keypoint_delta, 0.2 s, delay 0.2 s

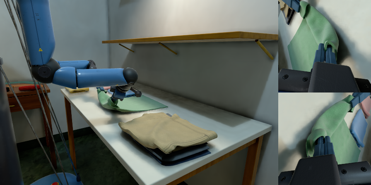R -131 263 918, -40 62 68, 8 -71 70, 4. L -238 263 1097, 44 62 -65, -66 71 22, 6. Base. Camera 350, 0 25 97, 100 0 0

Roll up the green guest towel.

R507482494492483513495489506 L499480509503491490510484494 B500500500
